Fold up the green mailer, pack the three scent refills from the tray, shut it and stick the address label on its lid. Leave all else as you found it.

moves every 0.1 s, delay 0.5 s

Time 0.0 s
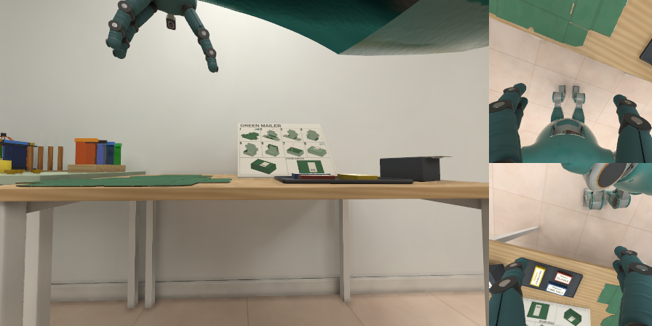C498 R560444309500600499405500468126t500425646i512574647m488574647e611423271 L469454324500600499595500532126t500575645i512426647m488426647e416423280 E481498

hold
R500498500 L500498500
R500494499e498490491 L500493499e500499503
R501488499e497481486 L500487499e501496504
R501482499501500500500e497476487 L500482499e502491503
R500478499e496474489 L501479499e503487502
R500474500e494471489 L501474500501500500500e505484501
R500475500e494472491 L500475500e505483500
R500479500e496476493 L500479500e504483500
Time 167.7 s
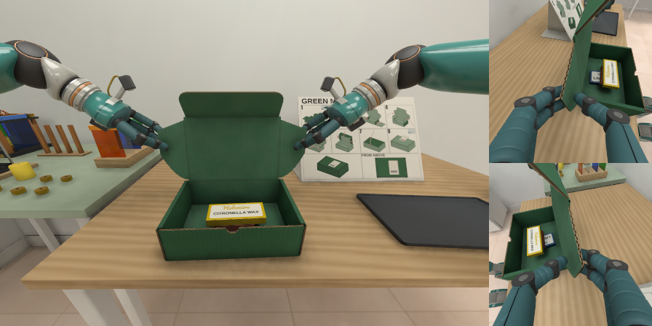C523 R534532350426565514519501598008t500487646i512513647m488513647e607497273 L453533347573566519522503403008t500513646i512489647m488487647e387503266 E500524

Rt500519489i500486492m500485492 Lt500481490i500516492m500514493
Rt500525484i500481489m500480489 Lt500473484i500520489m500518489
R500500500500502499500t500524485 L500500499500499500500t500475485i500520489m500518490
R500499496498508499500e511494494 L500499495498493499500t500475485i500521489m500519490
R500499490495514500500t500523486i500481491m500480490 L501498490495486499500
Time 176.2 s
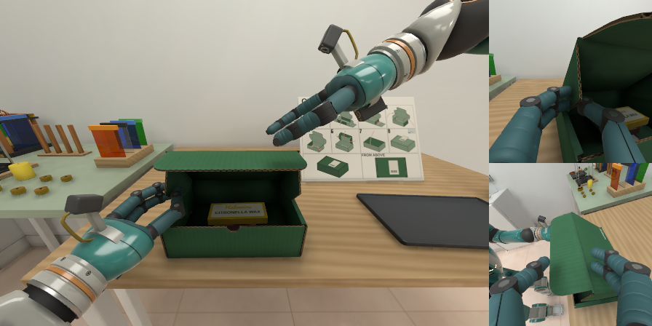C523 R511517314417555496508519598062t500460646i512539646m488539646e619484266 L467548319528495596596498472000t500508645i512494646m488493646e422554194 E500524

R500502500
R502511502502502500500
R504521504504503500500
R503519503509503501500
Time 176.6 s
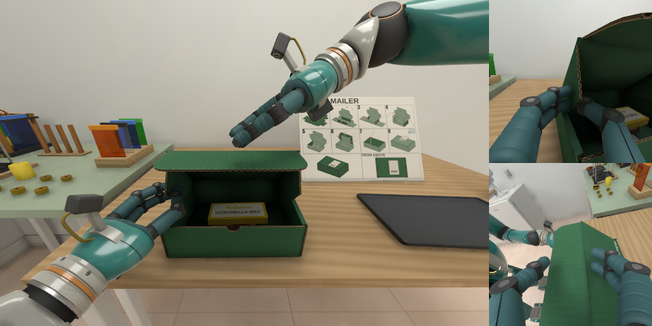C523 R499518315418555484496522598062t500460646i512539646m488539646e606487277 L467548319528495596596498472000t500508645i512495646m488493646e422554194 E500524

R501511499515501501500
R500507497518500500500
R500507497518500500500
R500509500518500500500e509497493 Lt500472481i500516493
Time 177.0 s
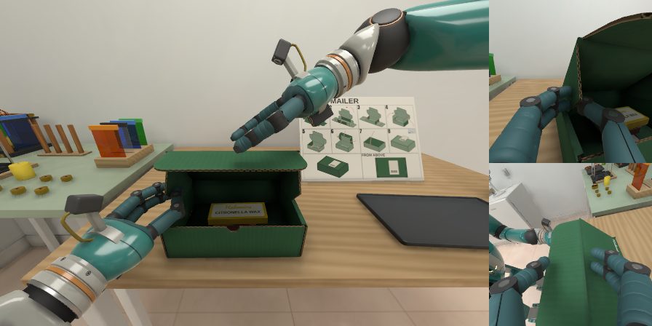C523 R500521316418555487498520598062t500460646i512539646m488539646e606488276 L467548319528494596596498472000t500508645i512495646m488493646e422554194 E500524

R500511503518500500500
R500514508514500500500
R501518514508500500500
R500519519498500500500
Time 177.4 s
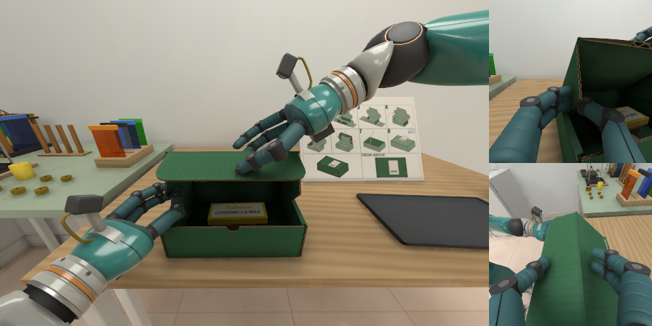C523 R500526316417556501499498600062t500460646i512539646m488539646e610491273 L467548318528495596596498472000t500508645i512495646m488493646e422554194 E500524

R500516519491500500500 Lt500477486i500513495m500513495
R500506506498501500500 Lt500491495i500505498m500505498
R501497490509501500500 L500499499t500501500i500499500m500499500
R500494486509500501500t500503499 L500499488t500502500i500498500m500498500
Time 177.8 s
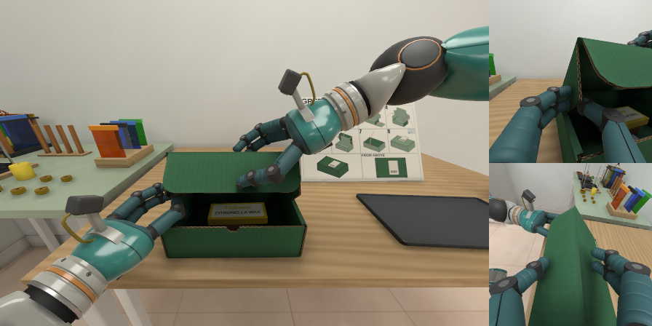C523 R500531318417554513499475597062t500460646i512539646m488539646e612491271 L467548319528495596596498472000t500508645i512494646m488493646e422554194 E500524

R500497493504500501500t500504499 L501499476t500502500i500497500m500497500
Rt500503500 L501500469t500503500i500496500m500497500
Rt500503500 L500500467t500505500i500493500m500494500
L495500472m500495500
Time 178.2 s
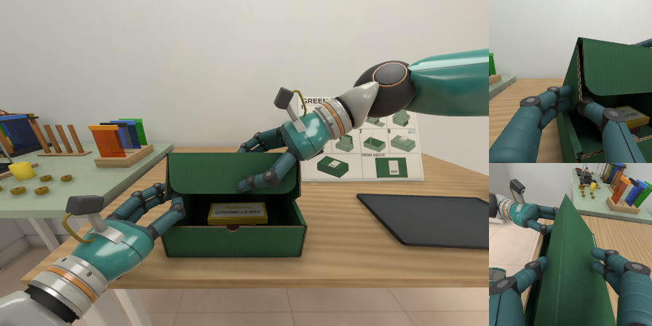C523 R500535322417555512499477597064t500457646i512539646m488539646e609495272 L467548319528495596596498472000t500509646i512494646m488493646e422554194 E500524

Rt500503500m500498500 L489499480i500496500
L479497491495501500500
L469494499489502501500e427483514
L465492505486502501500e418475526
